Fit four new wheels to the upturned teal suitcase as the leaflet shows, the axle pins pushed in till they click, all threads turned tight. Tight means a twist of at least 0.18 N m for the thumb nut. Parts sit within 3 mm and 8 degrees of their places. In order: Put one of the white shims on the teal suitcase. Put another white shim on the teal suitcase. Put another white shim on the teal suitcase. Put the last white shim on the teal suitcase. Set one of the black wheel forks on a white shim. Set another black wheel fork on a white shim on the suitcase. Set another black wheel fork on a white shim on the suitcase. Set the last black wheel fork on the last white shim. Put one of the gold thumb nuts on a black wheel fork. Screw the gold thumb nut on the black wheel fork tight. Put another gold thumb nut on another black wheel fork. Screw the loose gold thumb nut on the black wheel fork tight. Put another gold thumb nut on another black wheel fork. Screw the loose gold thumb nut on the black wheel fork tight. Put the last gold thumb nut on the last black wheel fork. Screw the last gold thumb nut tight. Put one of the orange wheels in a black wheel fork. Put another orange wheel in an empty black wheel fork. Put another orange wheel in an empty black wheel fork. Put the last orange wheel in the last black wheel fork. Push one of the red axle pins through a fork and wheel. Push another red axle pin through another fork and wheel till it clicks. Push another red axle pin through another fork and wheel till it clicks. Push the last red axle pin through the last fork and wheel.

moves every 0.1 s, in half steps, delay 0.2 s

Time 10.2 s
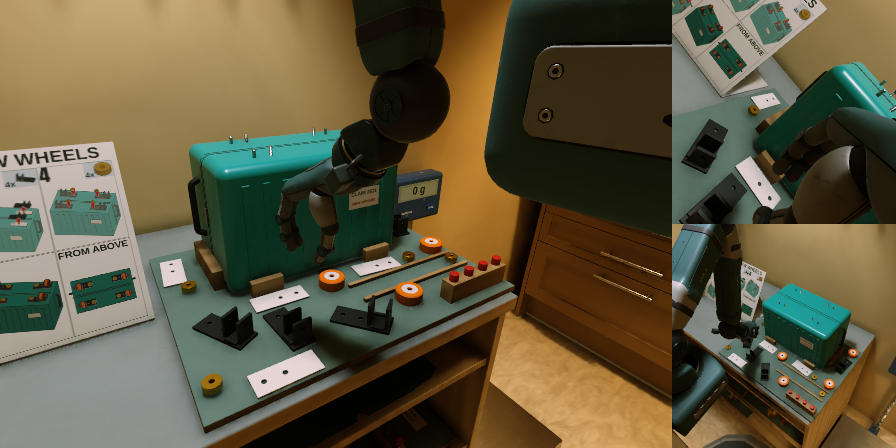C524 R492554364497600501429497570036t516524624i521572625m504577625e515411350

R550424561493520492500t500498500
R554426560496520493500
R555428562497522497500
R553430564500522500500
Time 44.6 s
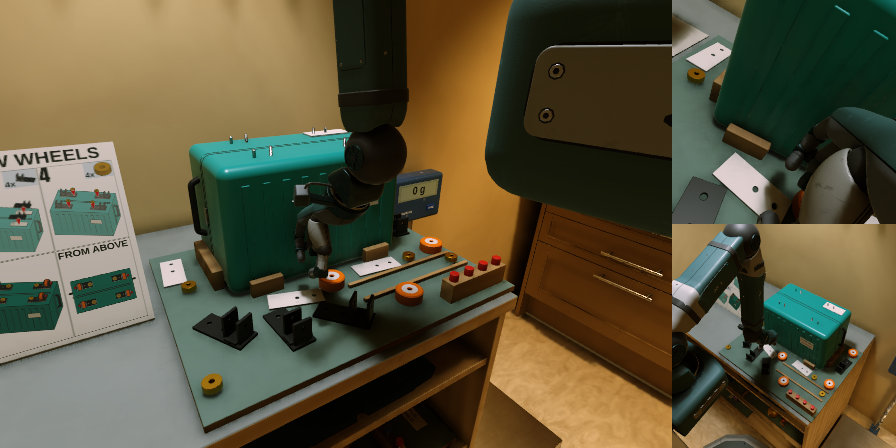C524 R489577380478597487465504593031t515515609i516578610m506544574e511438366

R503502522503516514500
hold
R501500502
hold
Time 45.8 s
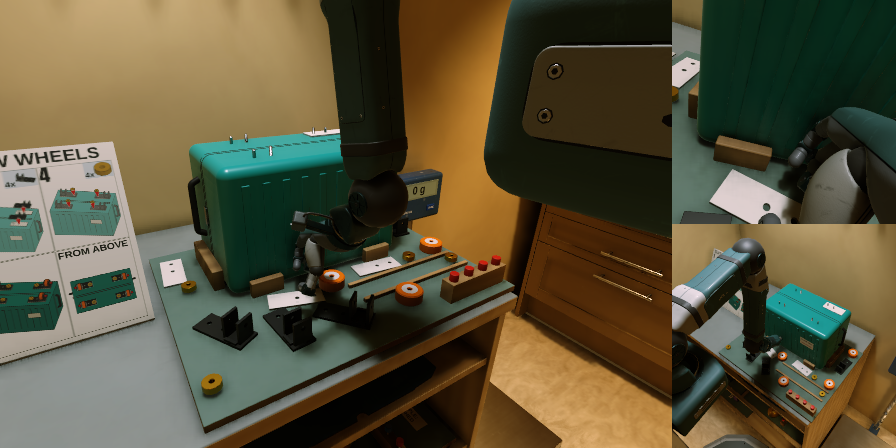C524 R483588383463593492475499597032t516514608i515579609m506544575e508453367

R498528501
R498522501
R498518501
hold
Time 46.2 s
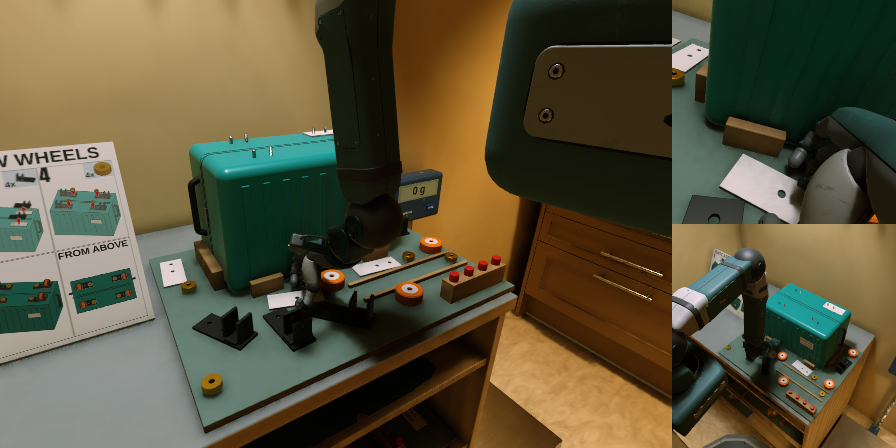C524 R483594383463593492474498597032t516514608i516579609m506544575e507459367

hold
hold
Rt501505498i501496498
R500502500
Ri501496499
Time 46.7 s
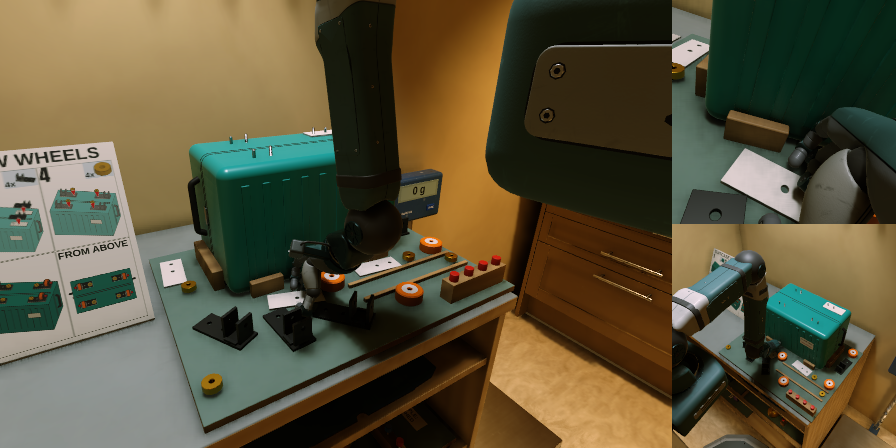C524 R483595383463593492474498597032t516514608i516579609m506544575e507460367

Rt500505500i500495500
Ri500495500
Ri500495500
Ri500500499
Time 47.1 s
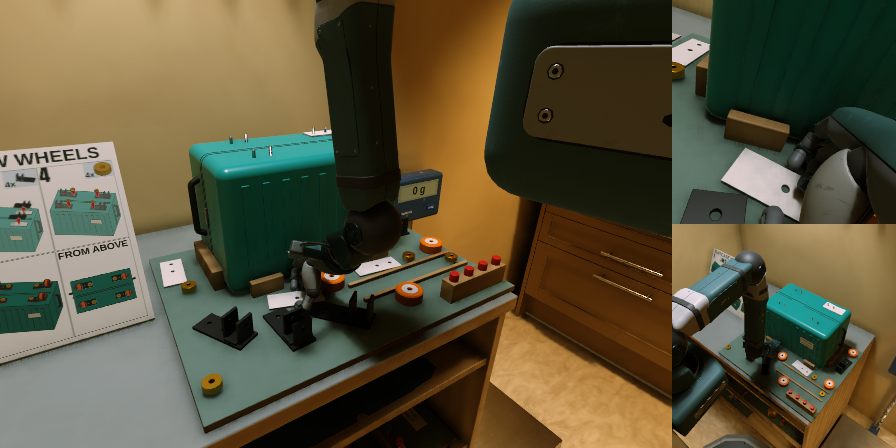C524 R482595383463593492474498597023t516520606i516573608m506544575e507461367

Rt500499499i500498499m500500499
R500500500t500500499m500500497
Ri500496499
Rt500502500m500500497
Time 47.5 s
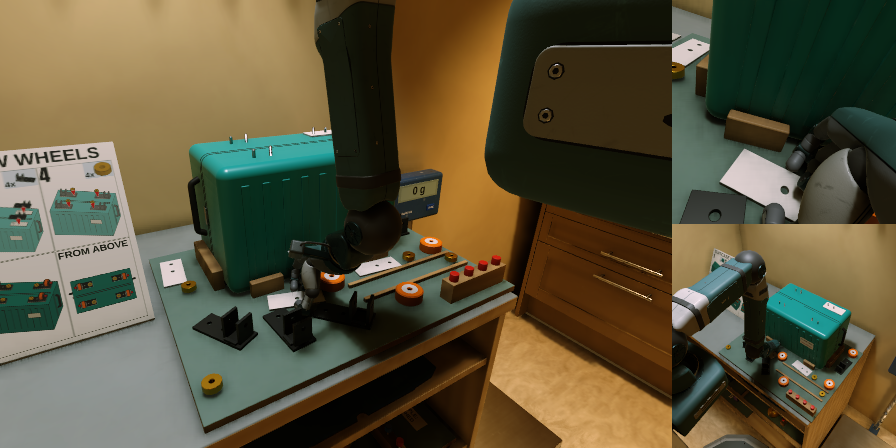C524 R482595383463593492474499597022t516521606i517572607m506544574e507460367

Rm500500497
Ri500497500m500500497
Rt500502499m500500497
hold
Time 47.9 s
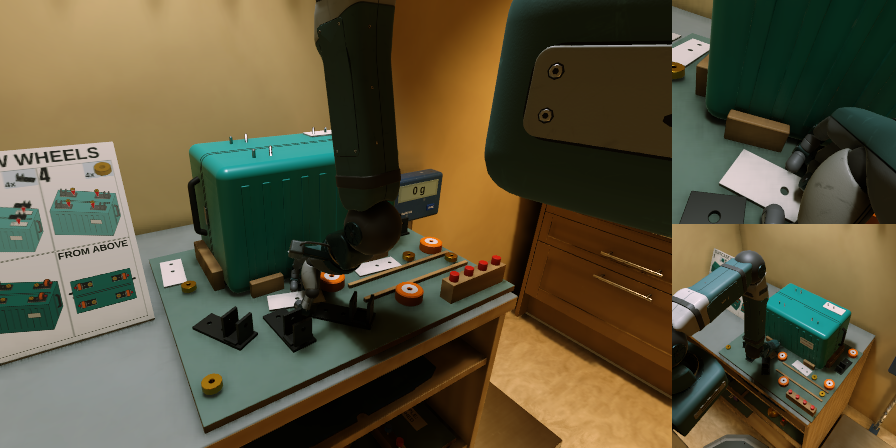C524 R482595383463593492474499597022t516521607i517571607m506544570e507460367

R500496500
R500488500
R500482500
R500478500
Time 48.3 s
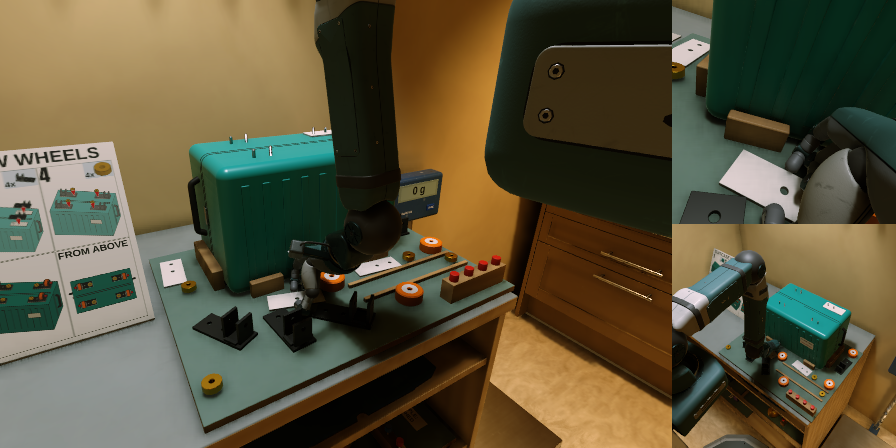C524 R482595383463593492474499597021t517521607i517571608m506544568e507459367

R502472499
R504460499
R507442496
R511426494501502502500
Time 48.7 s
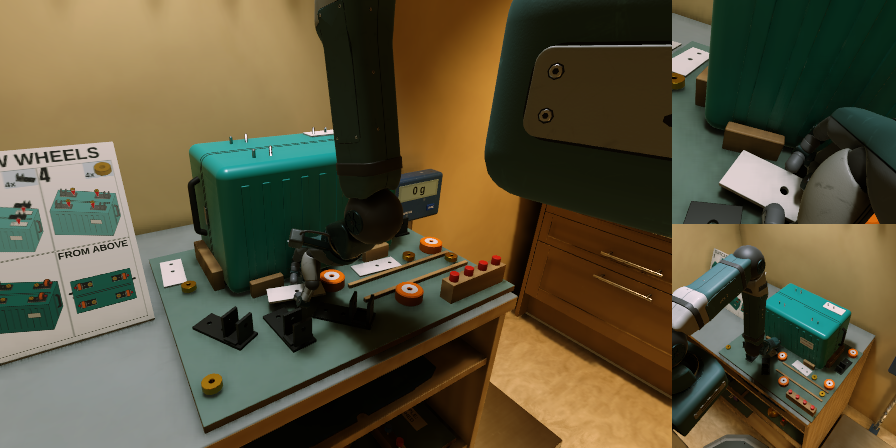C524 R483589383463593492474498597021t517521607i517571608m506544568e507453367

R518412496501504502500
R523400499501506502500
R524394502501506504500
R526394508503508503500
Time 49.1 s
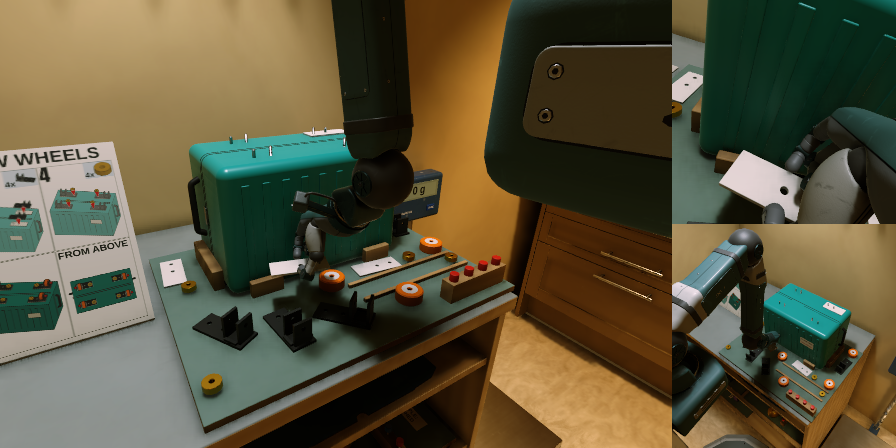C524 R486573382462592493476498597021t517521607i517571608m506544568e511435365

R523396518503508501500
R518398528501508502500
R512402540500510500500
R504408556500510500500
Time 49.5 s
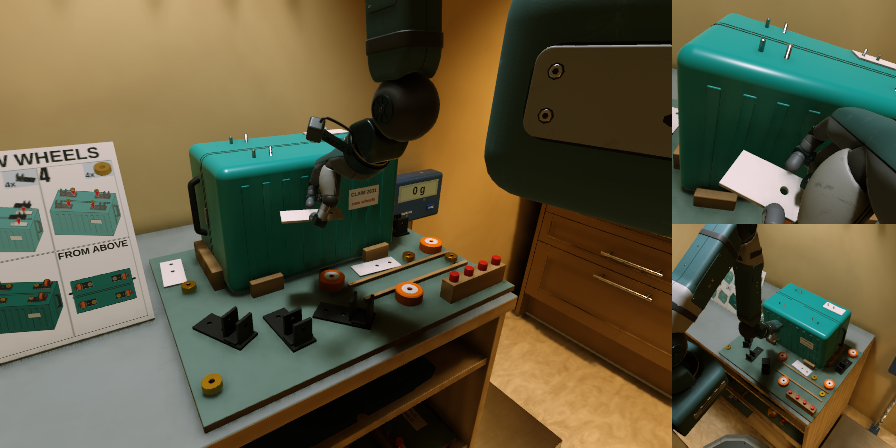C524 R491550385460592497482496598021t517521607i517571608m506544568e522414358

R495424573498510501500
R484446590497508499500
R475468601497508499500
R470484605497506499500
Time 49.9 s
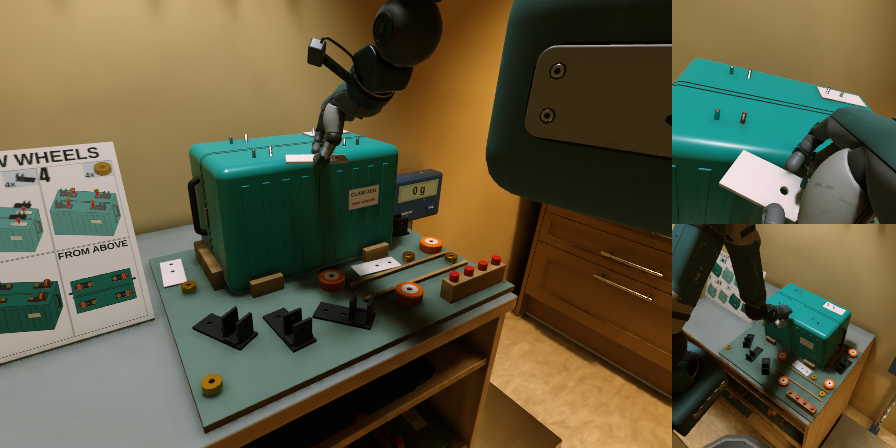C524 R491533398460591499489496599021t517521607i517571608m506544568e531402352

R469496601497506499500
R470502592497504499500
R475512576497504499500
R484522552
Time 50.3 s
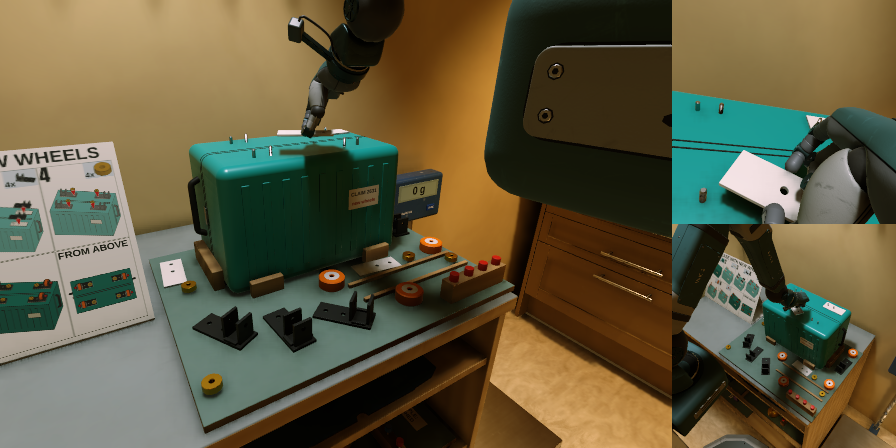C524 R484530419461592498493499600021t517521607i517571608m506544568e531406357

R493528528
R499526511
R501522502
R502522499
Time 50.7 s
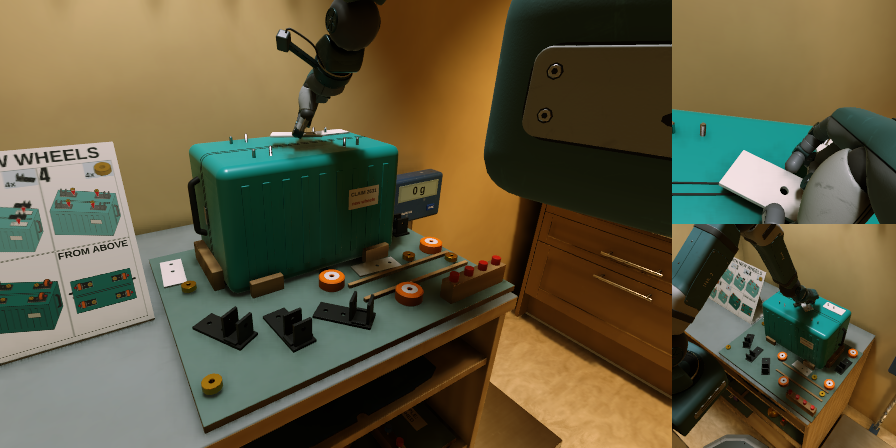C524 R480534428461592498495500600021t517521607i517571608m506544568e529413362

R502516499
R502508499
hold
R500504500
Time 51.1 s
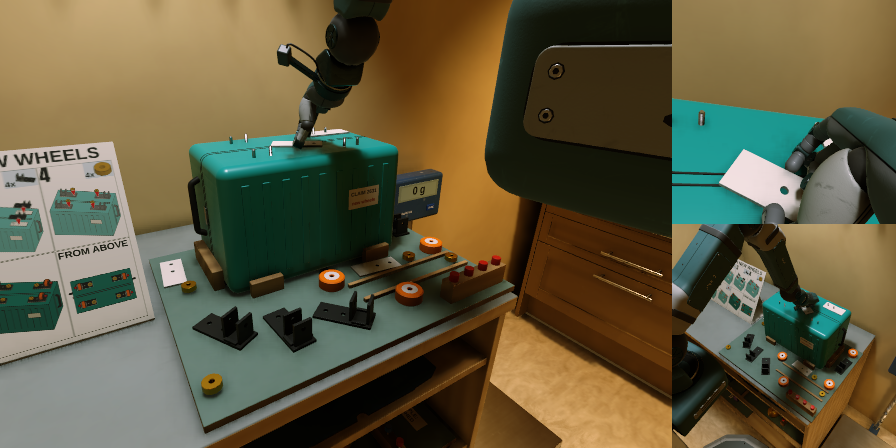C524 R480538428461592498495500600022t517521607i517571608m506544568e528415363

hold
R499504498500494494500
R499508498501484483500
R497508499502474476500
R497506499504470473500
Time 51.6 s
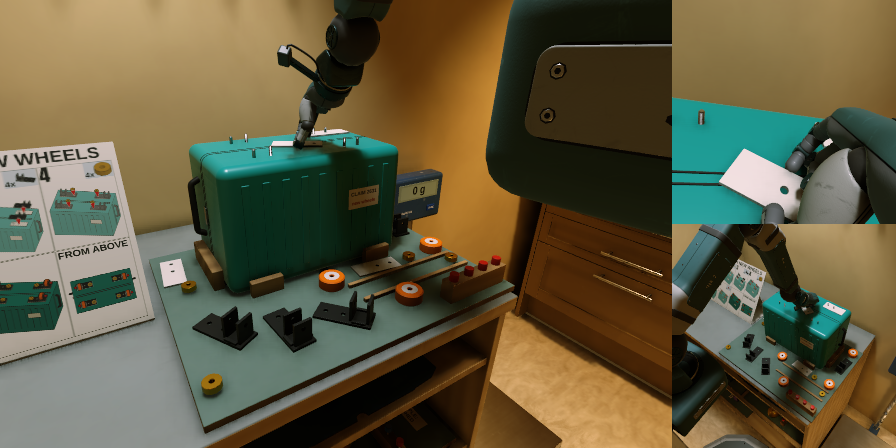C524 R481538428464593497492499600022t517521607i517571608m506544568e528415363

R497506499504470475500
R497506499505472477500
R499500498502478482500
R499492498501488491500
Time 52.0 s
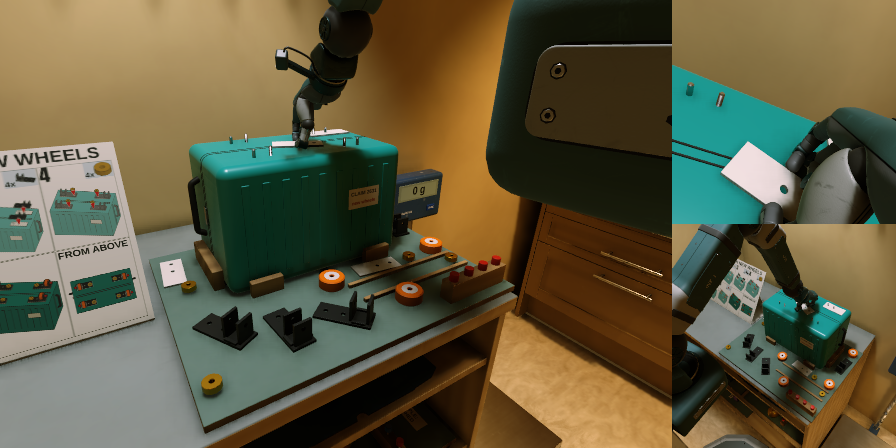C524 R481538429481598495471499596022t518521607i517571607m506544568e527414362

R496480499
R494466500500498500500
R476460504500496500500
R449462511501490497500
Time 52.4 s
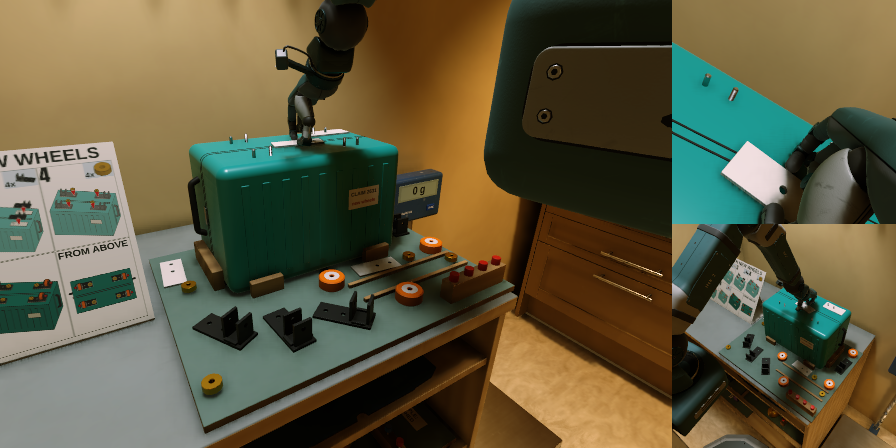C524 R481536428488599495464500593021t517521607i517571608m506544568e528412361

R424466517501486497500
R407466519501486497500
R406466517502486499500
R419464517502488499500
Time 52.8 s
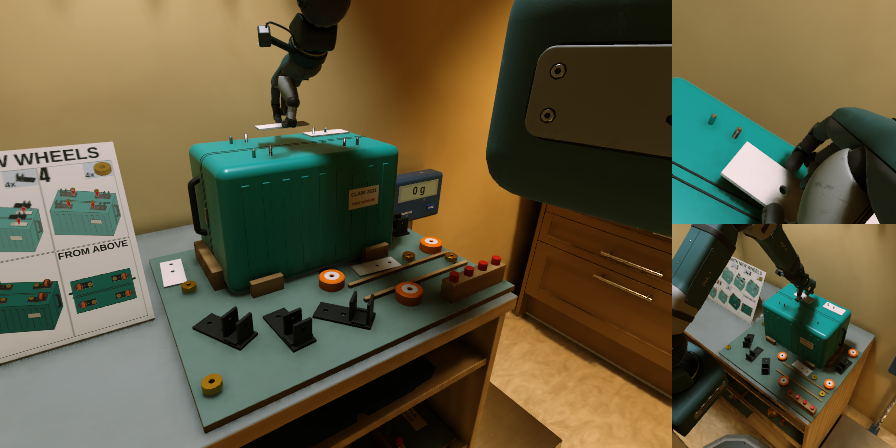C524 R469528431489599495457500590021t517521607i517571608m506544568e524413359

R444474510502492499500
R473486503
R494496500
hold
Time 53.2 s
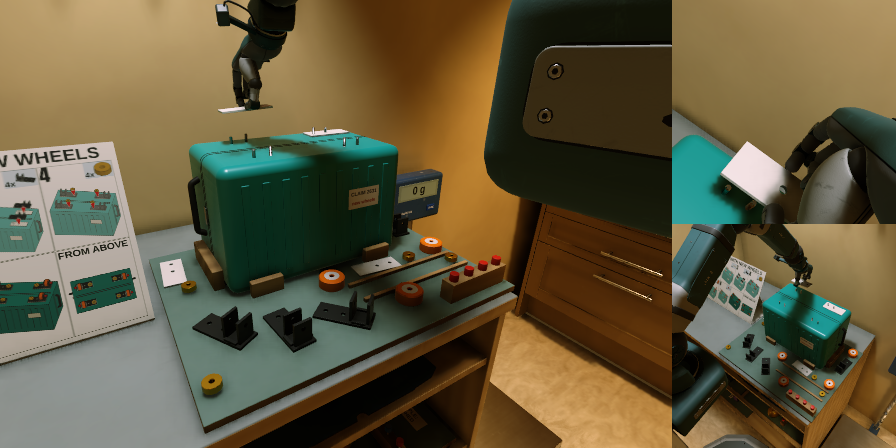C524 R455522434491599495450500587021t517521607i517571608m506544568e520416358

hold
R484522489503494501500t499501499i501496498
R468542479504490501500
R470548479504490499500
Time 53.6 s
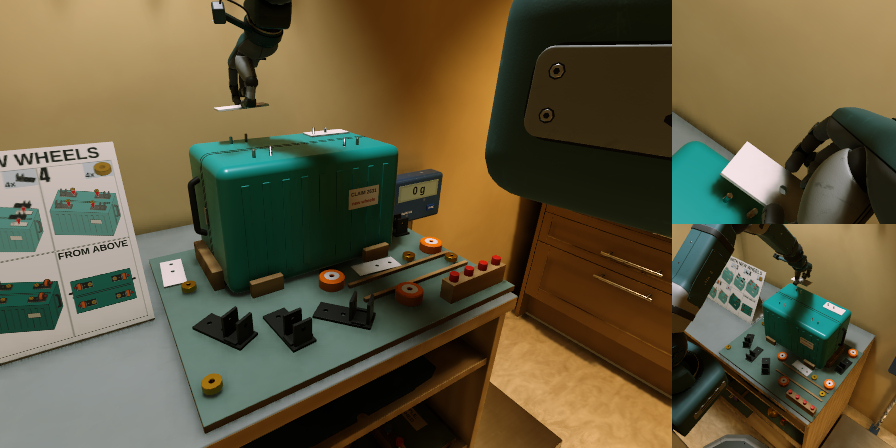C524 R454522434490599495450499587021t517521607i517571608m506544568e519416358

R478538486502494499500
R491530492
R496524495
R497520499
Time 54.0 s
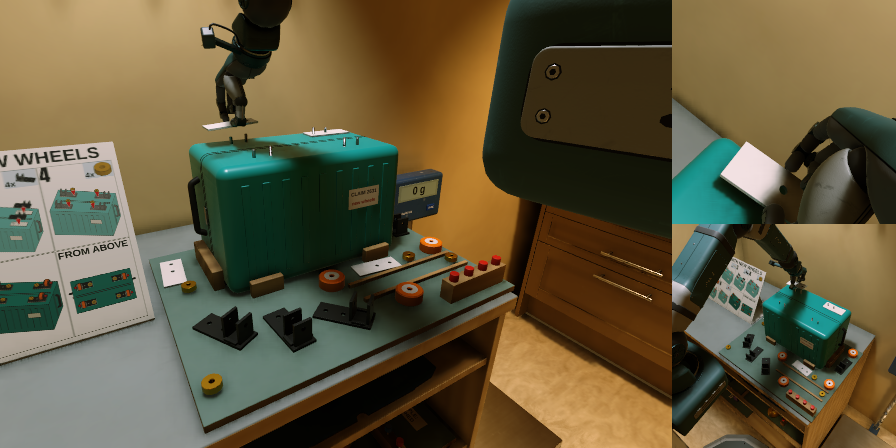C524 R449531430491600497445497584022t516521607i517571608m506544568e515422359

R498516501
R500516500
R502516499
R500516500
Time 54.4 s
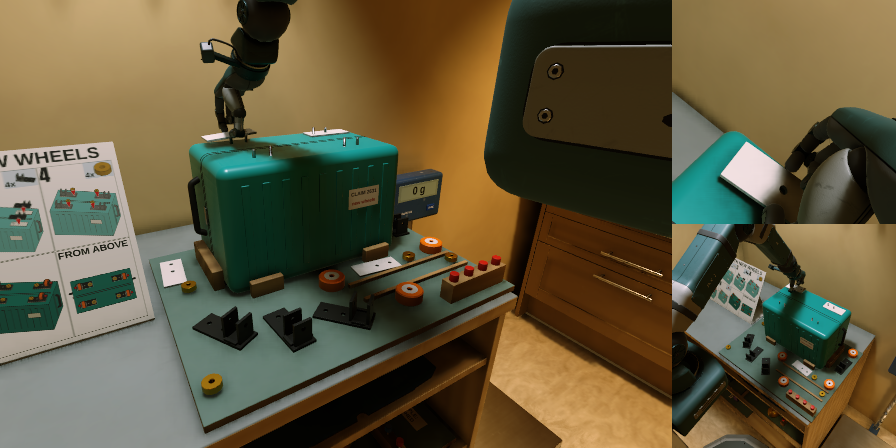C524 R448535430491599497445498584022t516521607i517571608m506544568e514424360

R500514500
R500510500
hold
hold
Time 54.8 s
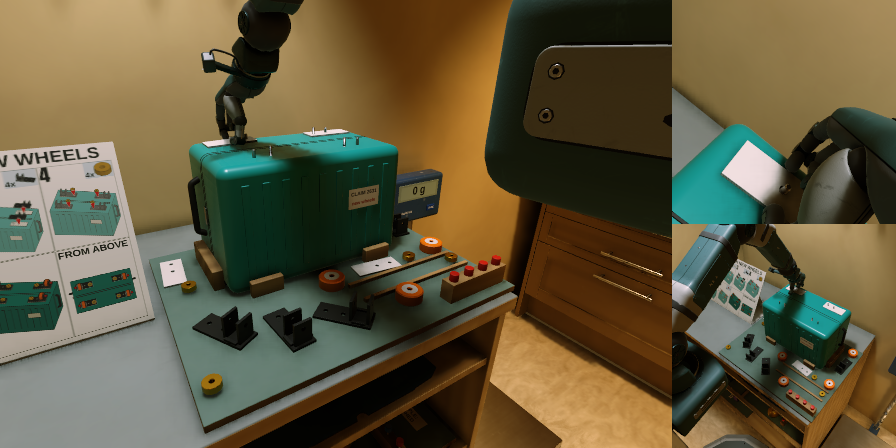C524 R448538430490599497445497584022t516521606i517571608m506544568e514426361

Ri500498500
Rt500500501i500499500
Rt500498500i500502500
Rt498496500i499504500
Rt499492502i499509501m500500502
Rt499492503i499507501m500500504
Rt499492503m500500505
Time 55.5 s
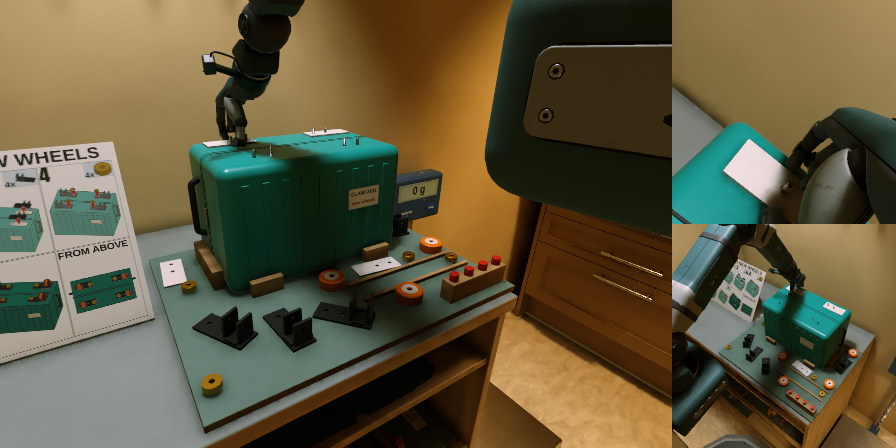C524 R448538430490599497445497584027t515518607i516575608m506544568e514426361

Rt500494503m500500504
R501506497t500495502m500500503
Rt500495502
R501506497
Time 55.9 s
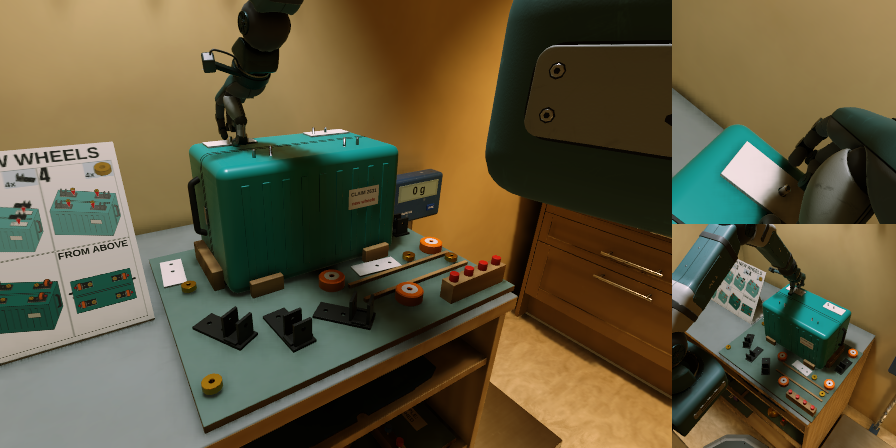C524 R448537430490599497445497584033t515514609i516580608m506544574e514426361

R501502497
R501500497t500496502
hold
Rt500498501
Rt501499501
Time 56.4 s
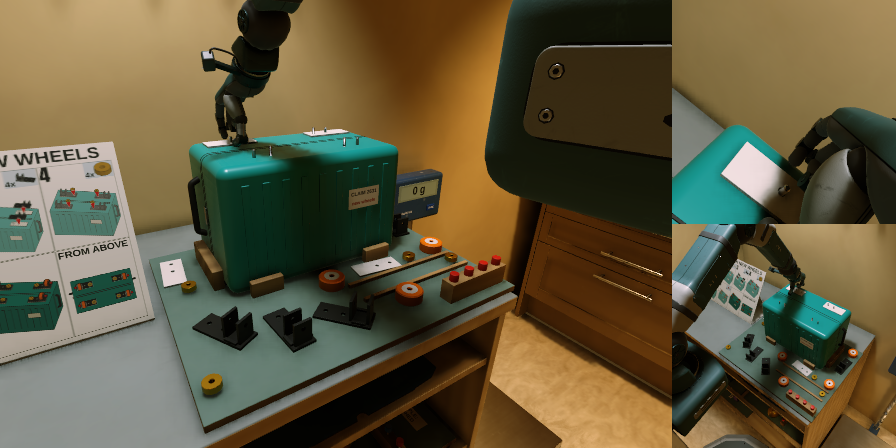C524 R448537430491599497445498584036t515511610i516580608m506544574e514425361

Rt501500500
R500498500
R500488500
R500472500t500502499
R500456500t500503498
R500462500
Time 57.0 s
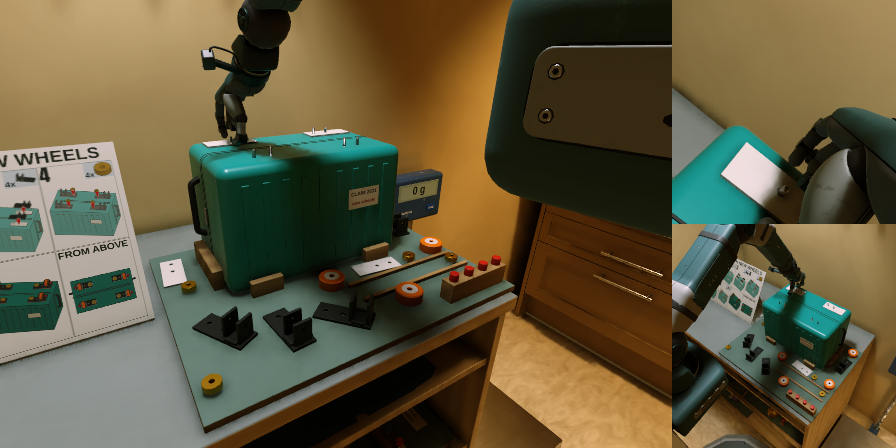C524 R448535430491599497445498584035t516511610i516580608m506544574e514423360

R500480500
hold
hold
hold
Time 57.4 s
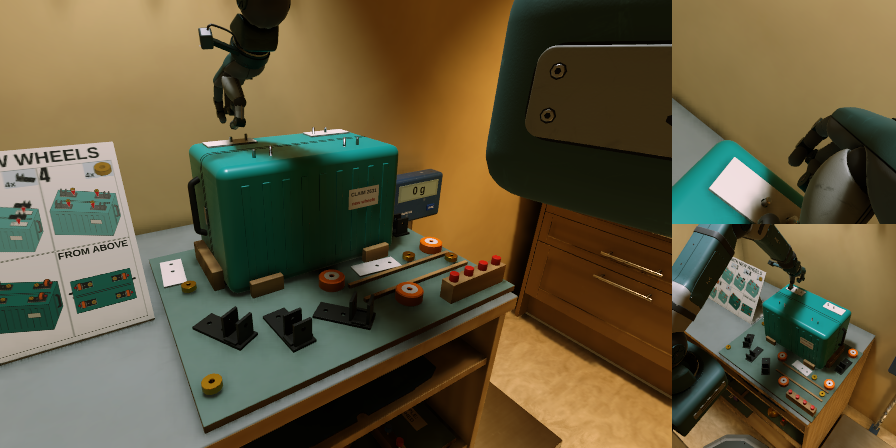C524 R448529430490599497445497584032t516514608i516580608m506544574e516420359

Rt504502501i500503502m500500501
Rt527516504i500518506m499499515
Rt547536497i502540503m498529545
Rt549556482i507549494m497581544
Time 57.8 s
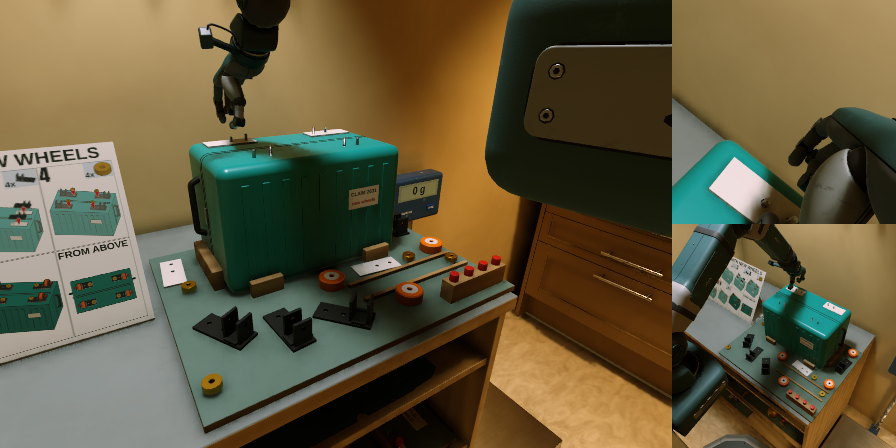C524 R448529430490599497445497584032t523517610i516585612m506543578e515420359

Rt526565468i509539487m499602515
Rt495559466i509524485m500578487
Rt485536478i505512490
Rt492513492i503504496m501508494
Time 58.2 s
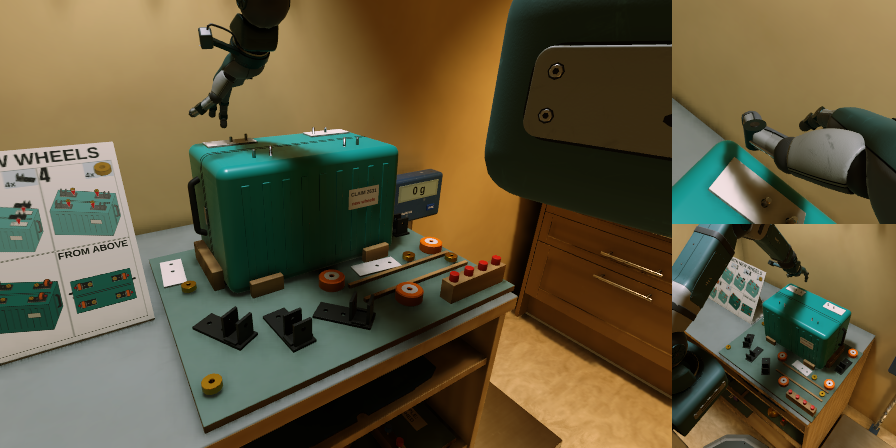C524 R448529430490599497445497584036t572587583i524637603m504639615e515420359

Rt496497506i502494506m500481511
Rt492489514i502483515m500425514
Rt482484517i502478517m501397477
Rt475483513i501476515m501420443
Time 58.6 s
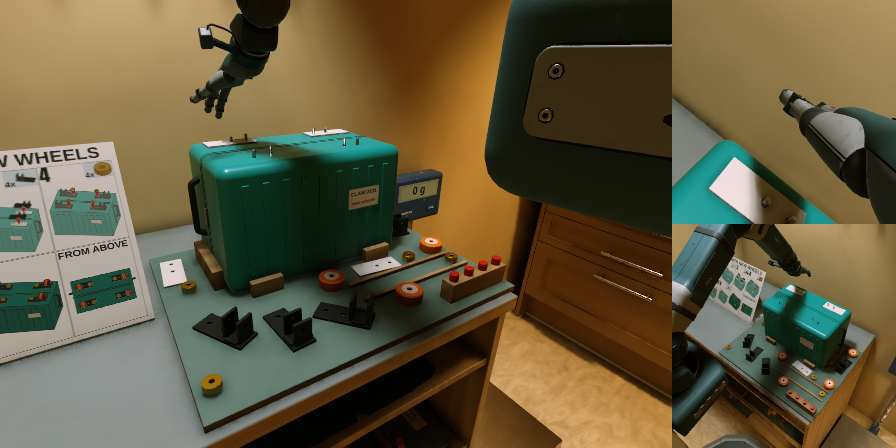C524 R448529430490599497445497584016t559597582i528635605m504620623e515420359

Rt480488506
Rt489494502i500490505
Rt497497500m500500491
Rt499497501
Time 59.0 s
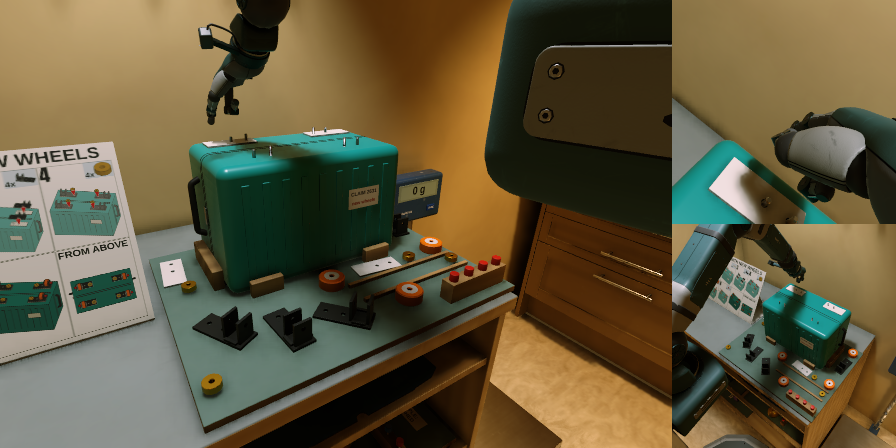C524 R448529430490599497445497584000t534581594i529612620m505540567e515420359

R518496485m500500498
R549490458501500497500t500498500
R572486438
R580488431501500497500
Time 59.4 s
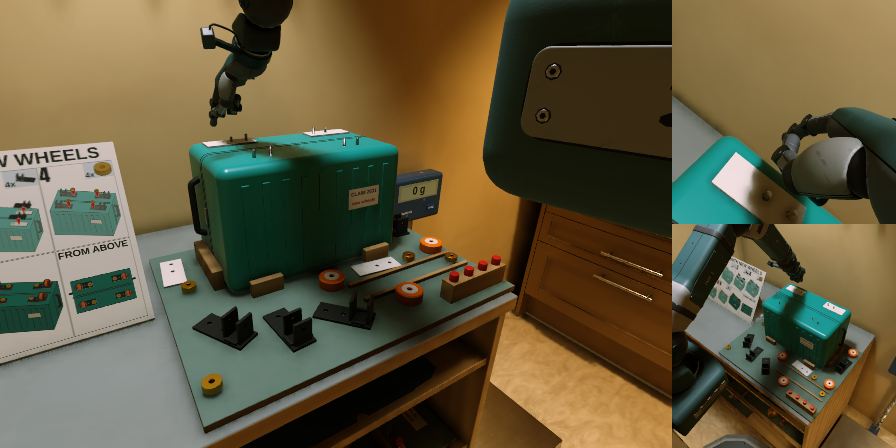C524 R453529426491600497445497584000t533578595i529610621m505540564e518416357

R581492433501500496500t499500500
R581496433
R583500432499500496500
R584502431498502494500
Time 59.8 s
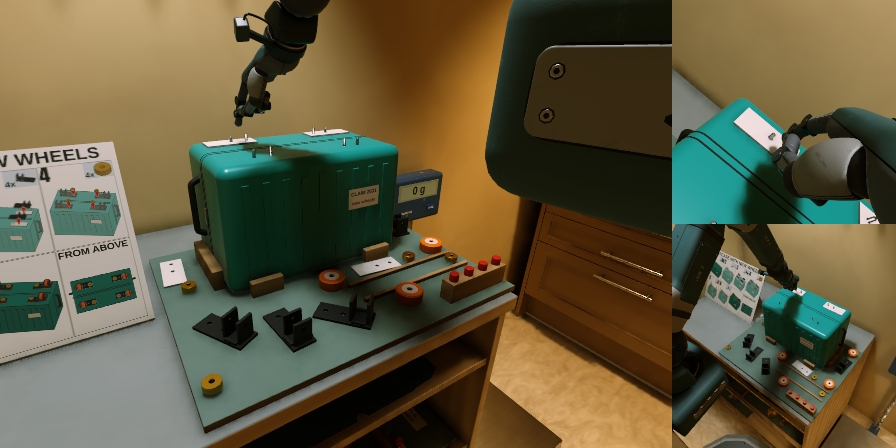C524 R470527412493600498445497583000t533578594i529610621m505540564e525404350

R583506434
R582512436498502494500
R581522439498502494500
R582532443496504495500
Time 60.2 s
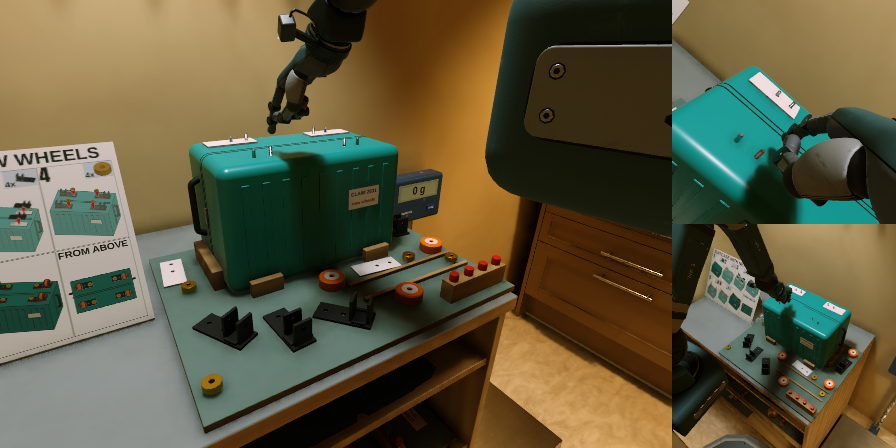C524 R487528398495600498446499584000t532578594i529610621m505540564e532397345

R577548453496506493500
R568566464496506493500
R558582478496506493500
R548592492494506494500
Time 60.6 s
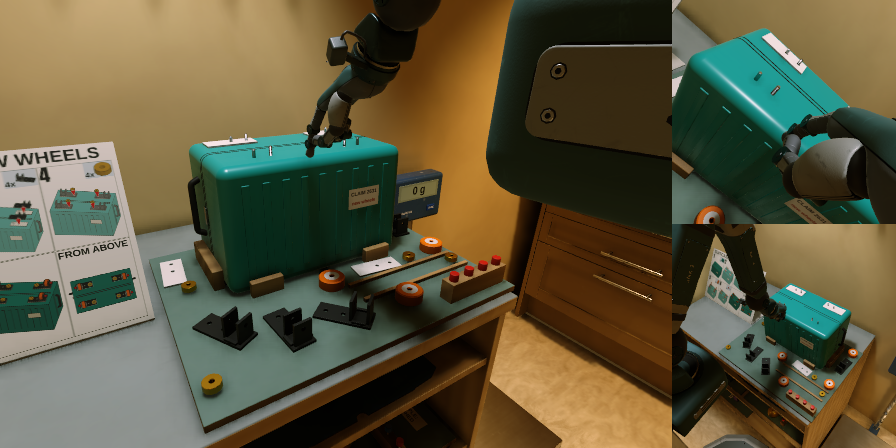C524 R503538387499600496449503586000t532578594i529610621m505540564e533399349

R540598501494506494500
R534600506494506494500
R527602506496504495500
R522600507497504497500
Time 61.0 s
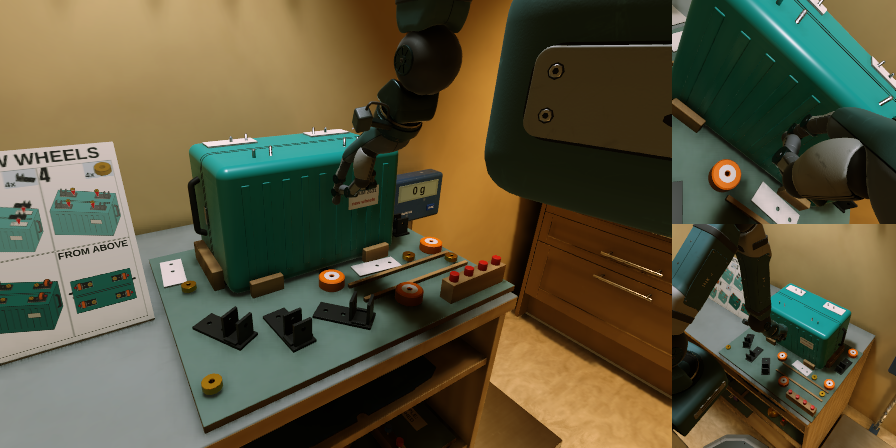C524 R512558387503600491453509588000t532578594i529610621m505540564e529415364

R515594508
R508582506499502498500
R505558503
R503526501
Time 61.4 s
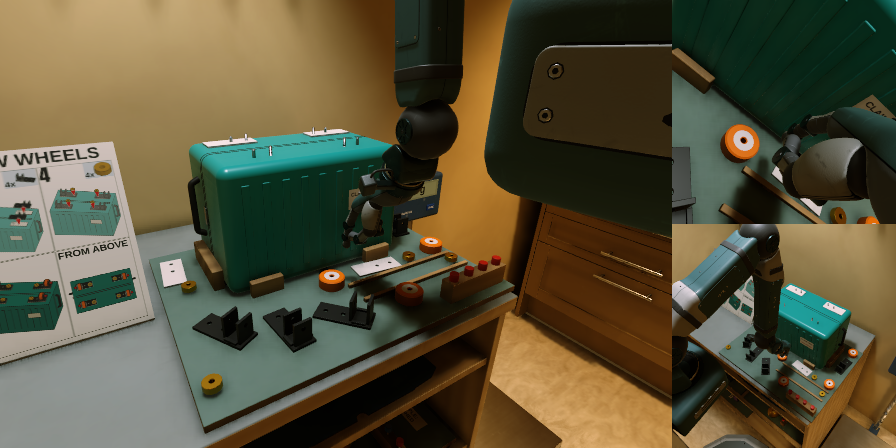C524 R515578388505599489455512589000t532578594i529610621m505540564e527434374

hold
hold
R502512499
R501526497
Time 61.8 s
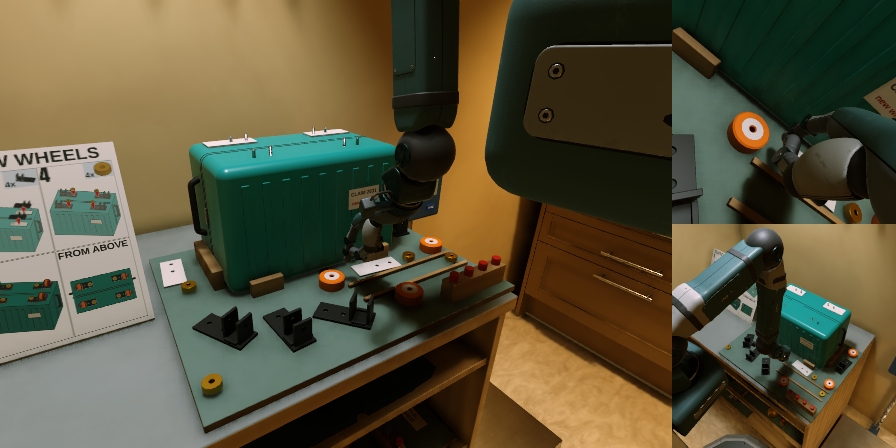C524 R516581388505599490455512589000t532578594i529610621m505540564e526438375

R501528497
R500522500
R500518500
R497514499499498498500
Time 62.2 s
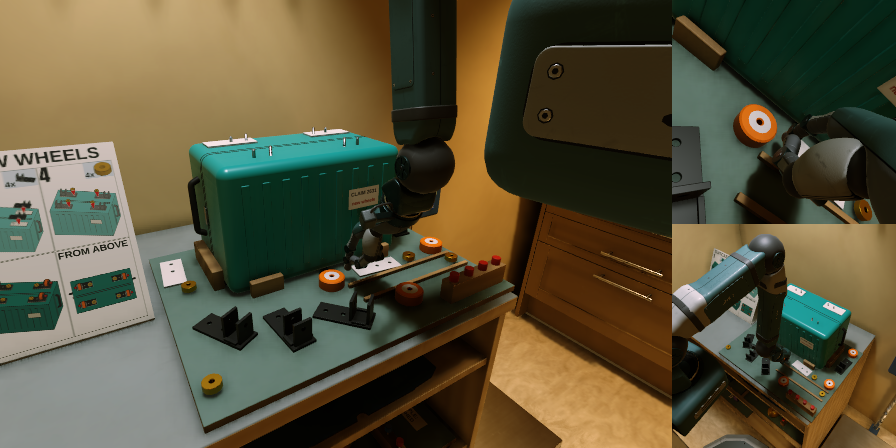C524 R516586388505599489455512589000t532578594i529610621m505540564e526443377

R485508492499494498500
R471502484500490500500
R466500480500488500500
R463500479500488500500
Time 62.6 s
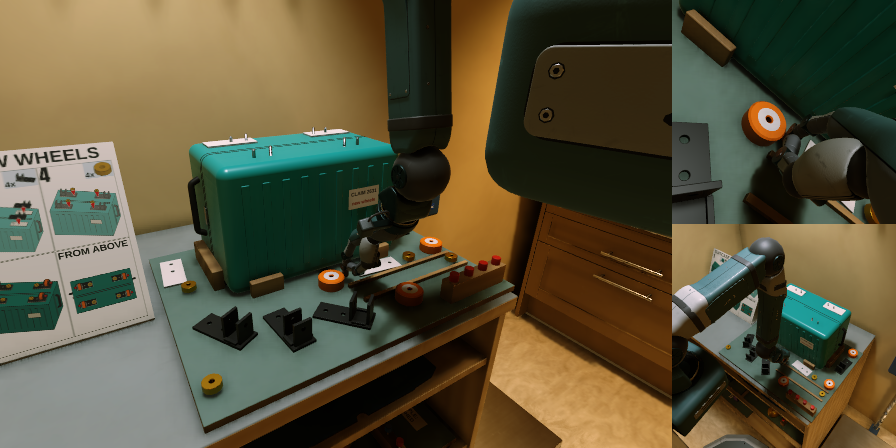C524 R513588386506599489452512587000t532578594i529610621m505540564e523445376

R461500479500488500500
R464500481500490500500
R477500487500494500500
hold
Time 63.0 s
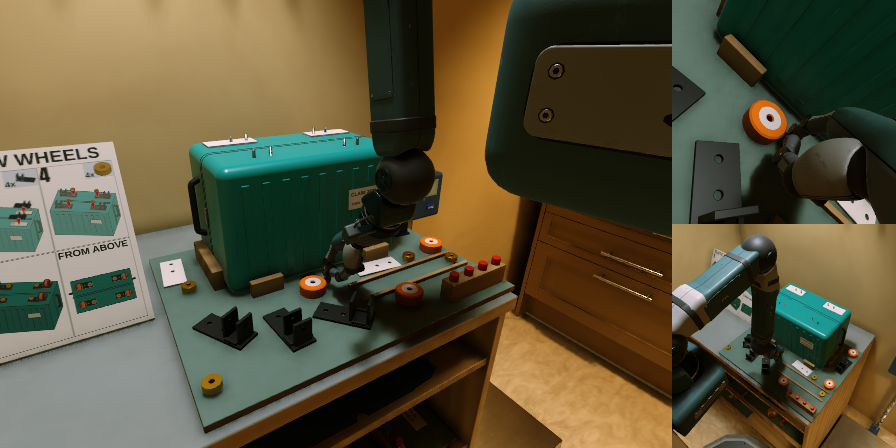C524 R506588382507599490445512582000t532578594i529610621m505540564e517445372

hold
R499500498500500500500
hold
hold
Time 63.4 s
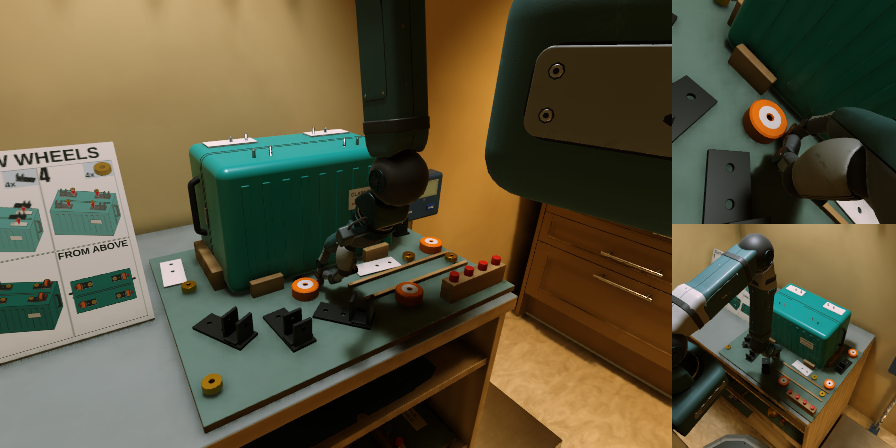C524 R505588381507599490444512582000t532578594i529610621m505540564e516445371

hold
R507500496
R510500492
R499500490500498500500
R482500491500494500500
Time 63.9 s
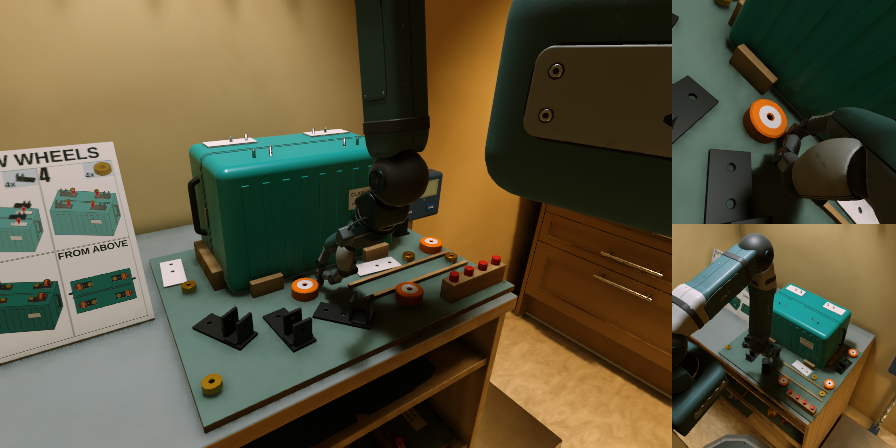C524 R505588381507599490444512582000t532578594i529610621m505540564e516445372

R469500489500492500500
R462500488500490500500
R460500488500490500500
R462498488500490500500
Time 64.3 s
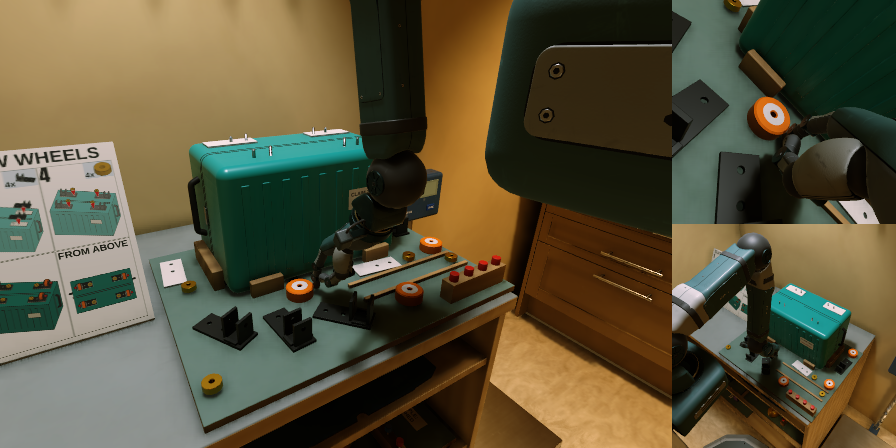C524 R501588378508599490440512579000t532578594i529609621m505540564e512445369

R476498491500494500500
R490500497
hold
hold
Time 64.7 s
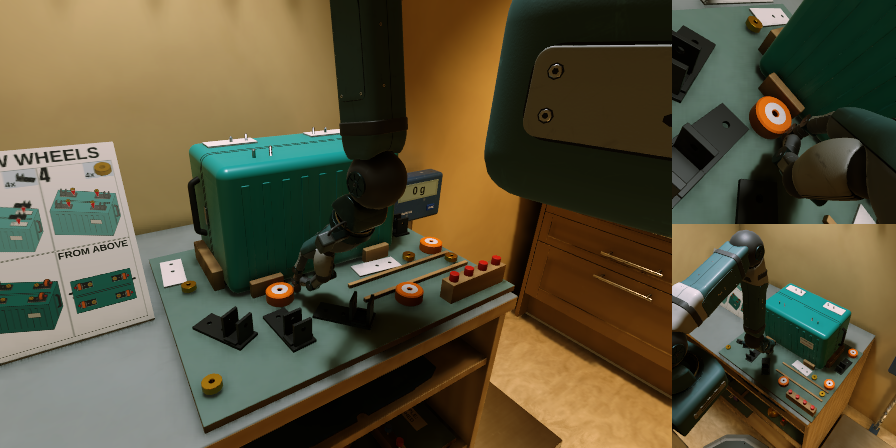C524 R495588377508599491436512576000t532578594i529609621m505540564e509445366

R523480513500506500500
R550464530500516500500
R572466543500522500500
R582478550500526500500
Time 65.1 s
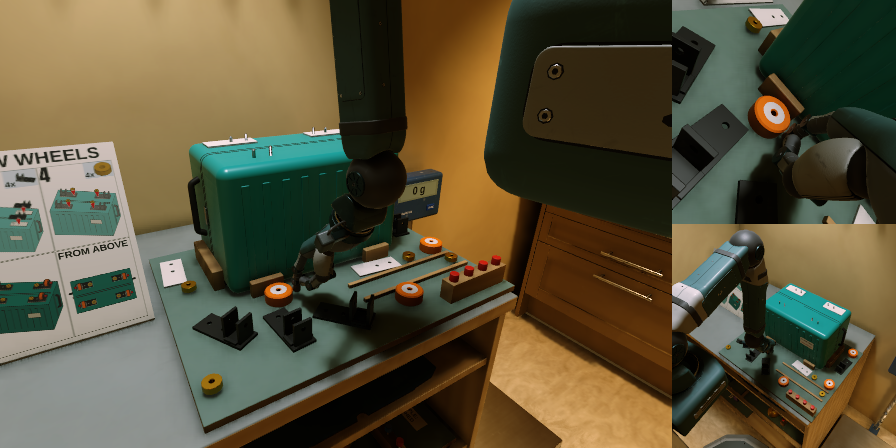C524 R498586379508599491438512578000t532578594i529609621m505540564e513441368

R583486552500528500500
R584488554500528500500
R586490553500528500500
R586492555500528500500
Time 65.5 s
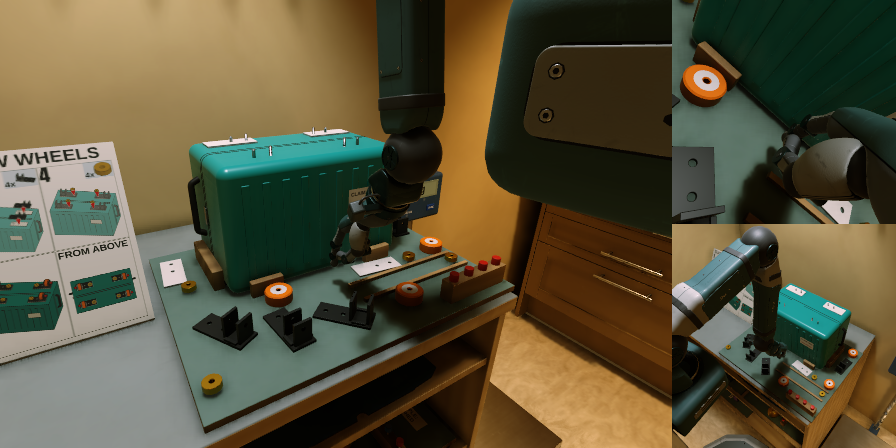C524 R514581389506599489454512588000t532578594i529609621m505540564e527437376

R584494554502526499500
R579498553502524499500
R563512548500518500500
R544522542499514498500
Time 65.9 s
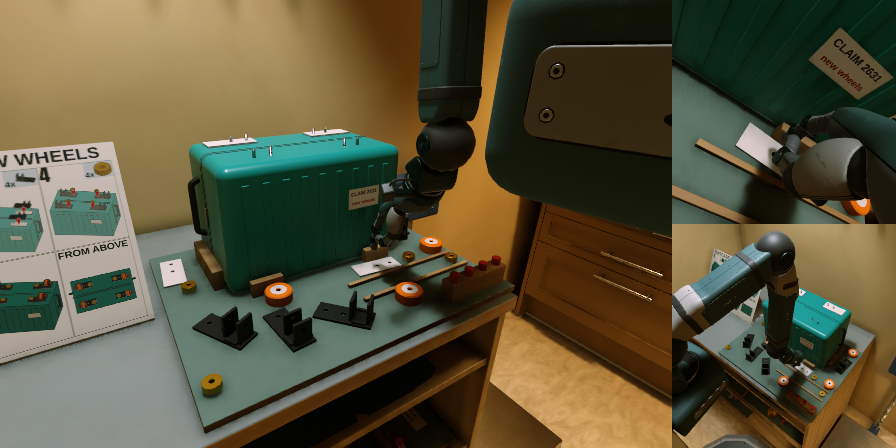C524 R531580400503599489473512595000t532578594i529609621m505540564e542436381

R526516527
R511506509
hold
R502500499500500500500
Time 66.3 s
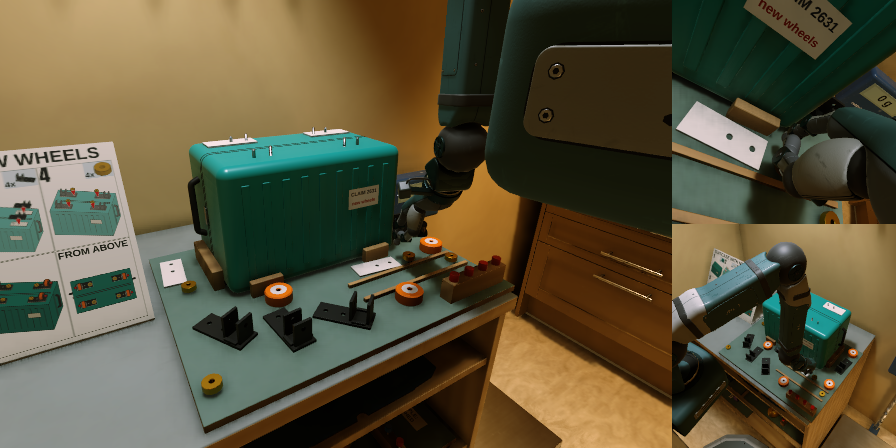C524 R538583407502599488481512597000t532578594i529609621m505540564e547439383

hold
R500502500
R500514500
R498528501
